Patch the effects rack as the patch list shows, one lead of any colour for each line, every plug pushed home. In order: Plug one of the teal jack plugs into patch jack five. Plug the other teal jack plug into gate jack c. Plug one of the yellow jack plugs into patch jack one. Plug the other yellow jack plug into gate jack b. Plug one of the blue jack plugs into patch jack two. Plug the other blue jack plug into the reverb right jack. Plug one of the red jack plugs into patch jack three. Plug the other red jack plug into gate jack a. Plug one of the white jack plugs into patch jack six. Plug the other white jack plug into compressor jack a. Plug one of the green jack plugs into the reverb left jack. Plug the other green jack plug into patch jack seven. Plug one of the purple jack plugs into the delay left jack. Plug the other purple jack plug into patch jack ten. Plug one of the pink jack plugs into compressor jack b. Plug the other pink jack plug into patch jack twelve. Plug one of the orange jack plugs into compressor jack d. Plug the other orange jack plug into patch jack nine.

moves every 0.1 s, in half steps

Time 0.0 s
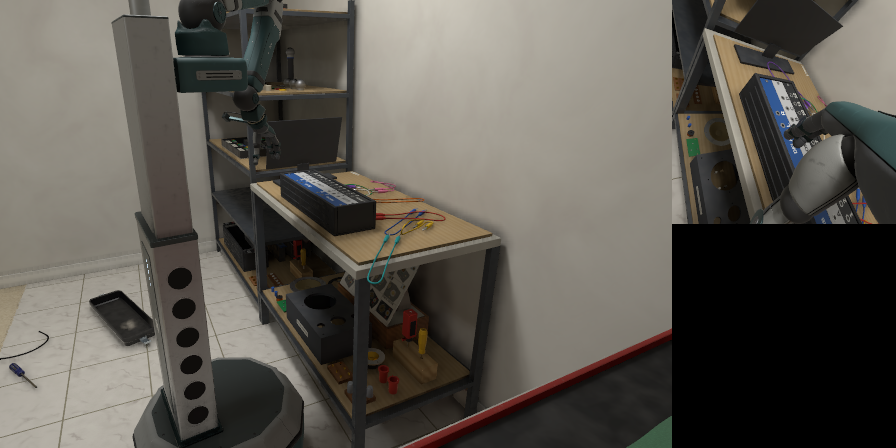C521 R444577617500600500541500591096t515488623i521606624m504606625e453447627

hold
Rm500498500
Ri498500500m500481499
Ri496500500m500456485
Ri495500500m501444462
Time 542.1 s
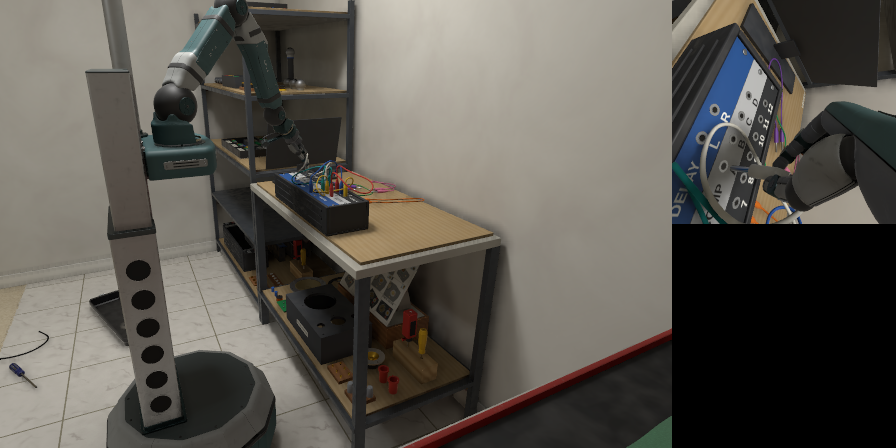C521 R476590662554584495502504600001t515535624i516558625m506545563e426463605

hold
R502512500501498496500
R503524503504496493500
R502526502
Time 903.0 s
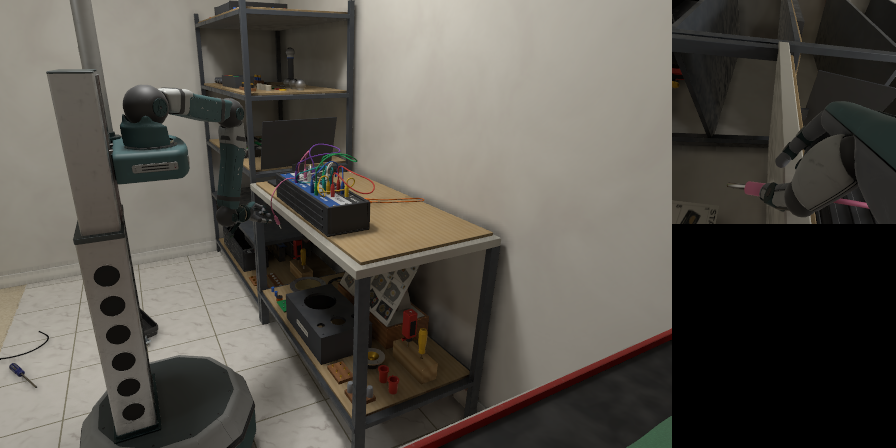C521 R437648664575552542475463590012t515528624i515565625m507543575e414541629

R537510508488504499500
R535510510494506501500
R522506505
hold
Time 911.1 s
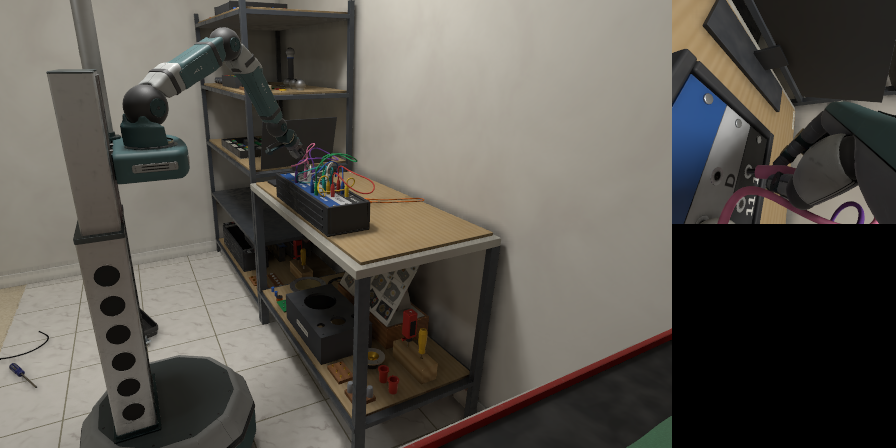C521 R473600693554584505500493600000t514538623i516560625m507545563e417488615

Rt508541476i510457473m500500499
R504504501
hold
hold
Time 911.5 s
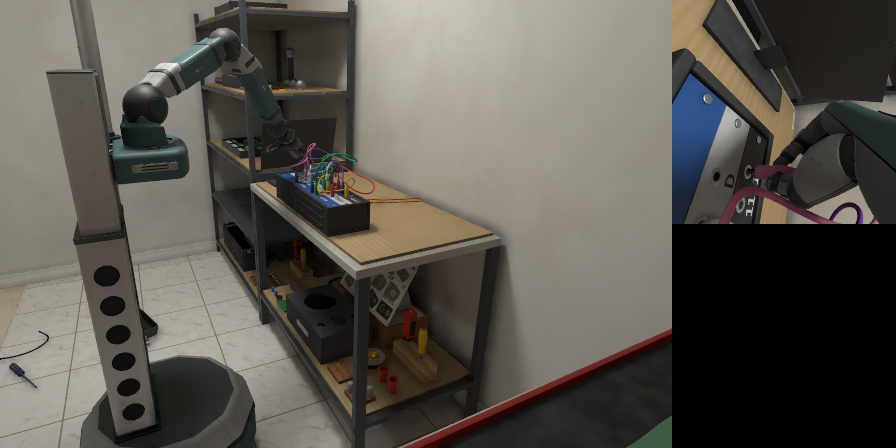C521 R474601693554584505500494600000t514538623i516560625m507545563e417488616

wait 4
R500502500t507540477i509458474
R500500500t507538479i509459475
R500500500t505528487i506468484m500500502
Rt503509496i502487495m499499507
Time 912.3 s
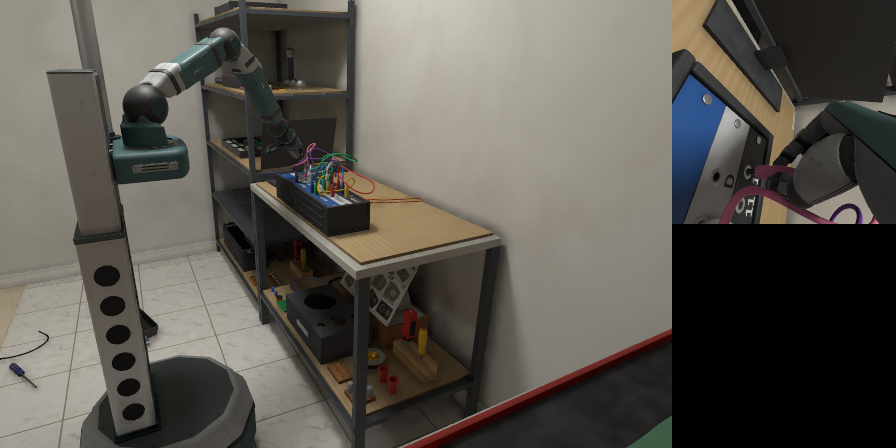C521 R474600693554584505500494600000t514538624i516559625m507545563e417488616

Rt502495501i500501500m499499510
Rt501493501i499503500
Rt501494501i499504500m500500505
R500500500t501495500i499503500
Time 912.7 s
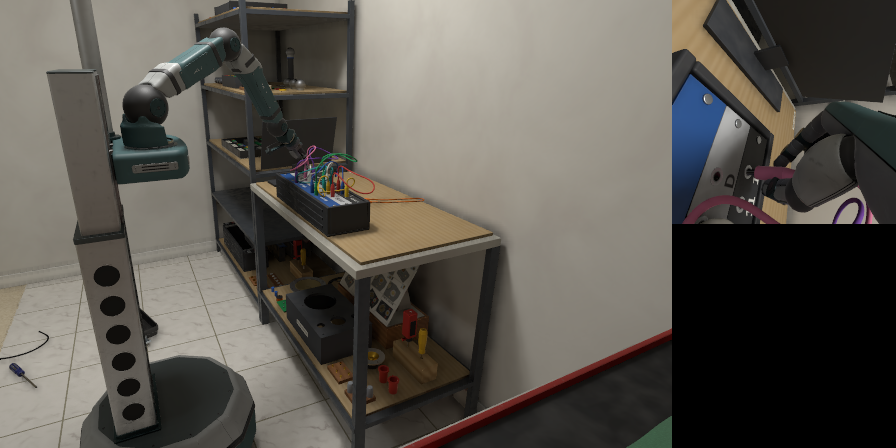C521 R474601693554584505500494600006t515532624i515562625m506543572e417488616

Rt500499500m500500502
R500496500i500499500m500500502
R500482500i500499500m500500501
R500468500
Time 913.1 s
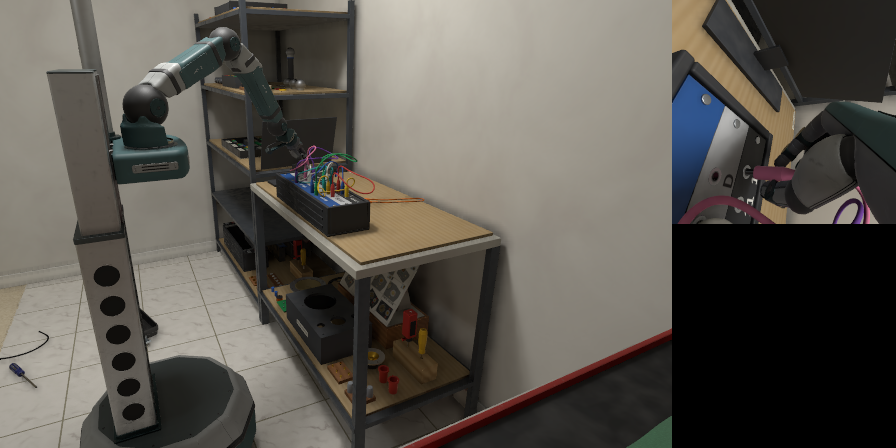C521 R474599693554584505500494600008t515530624i515563625m506543574e417487615

R498458500499496496500
R496460499498492491500
R498474502
hold
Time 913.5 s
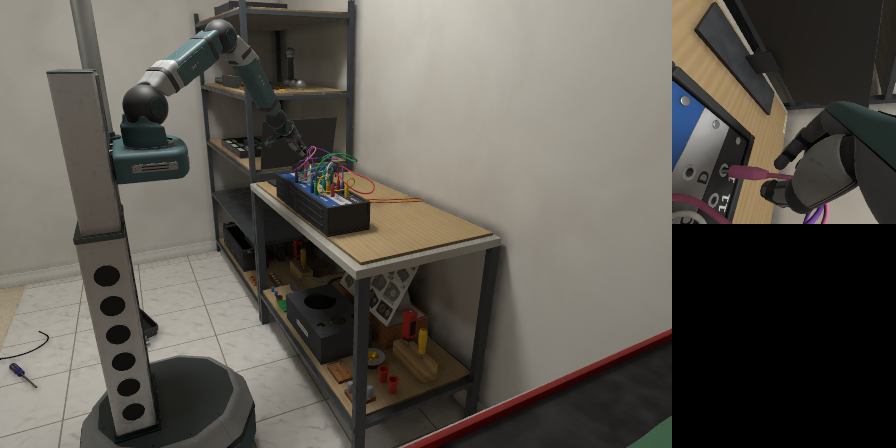C521 R473592694557582506496495600007t515531624i515562625m506543574e415482613

hold
Rt500505500i501495500
R500500498
Rt500505500i501495500
